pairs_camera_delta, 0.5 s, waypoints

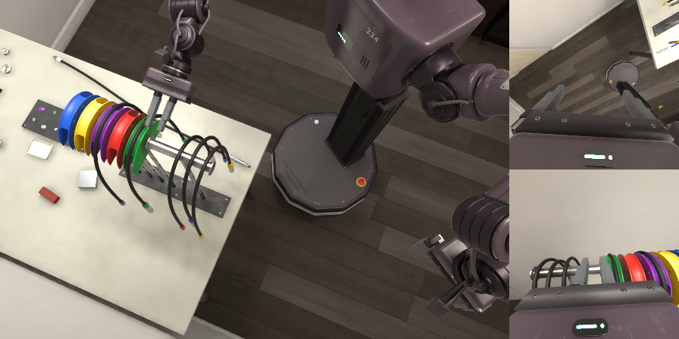R -233 -106 986, -36 93 5, -92 -36 11, 20. L 345 196 783, 0 28 96, -54 -81 24, 110. Base. Camera 2220, 0 -28 -96

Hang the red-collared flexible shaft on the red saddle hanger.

R: position x=+66 y=+28 z=-6 rotation rx=+1.6 ry=+0.4 rz=-0.1 | L: position x=+0 y=+1 z=+0 | base forward=+0 left=+0 turn_left=+0.0
